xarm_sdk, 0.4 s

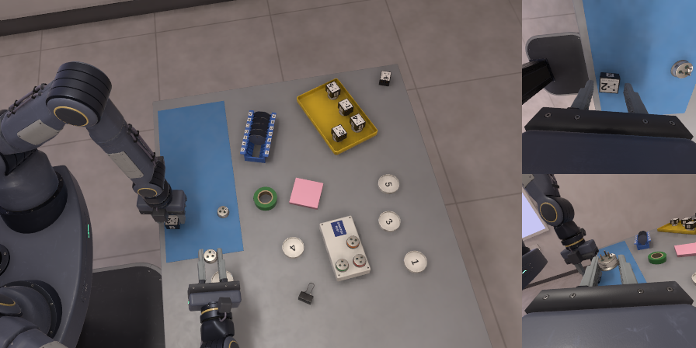R 462 -45 145, 0 100 0, 97 0 -25, 31. L 355 114 38, 0 0 -100, 98 -17 0, 51. Base. Camera 601 -512 1326, 0 49 -87, 99 -13 -7
right.set_servo_cartesian([461.7, -44.5, 144.9, -89.3, -75.4, -0.5])
right.set_gripper_position(239)
left.set_servo_cartesian([355.2, 113.5, 38.4, 179.9, -0.2, 80.0])
left.set_gripper_position(397)
base.move(0.0, 0.0, 0.0)

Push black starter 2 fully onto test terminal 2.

right.set_servo_cartesian([461.5, -44.7, 145.0, -89.5, -75.4, -0.3])
right.set_gripper_position(136)
left.set_servo_cartesian([354.9, 113.6, 18.4, 179.8, -0.1, 79.9])
base.move(-0.2, 0.0, 0.0)
